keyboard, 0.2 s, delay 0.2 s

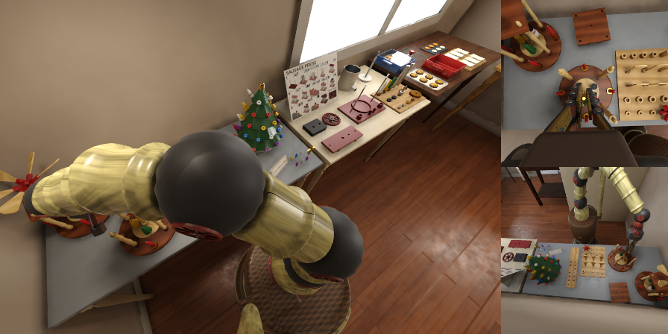R -457 615 233, -19 94 28, 85 1 53, 7. Base. Camera 1589, 0 84 55, 100 0 0

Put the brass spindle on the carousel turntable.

> z23
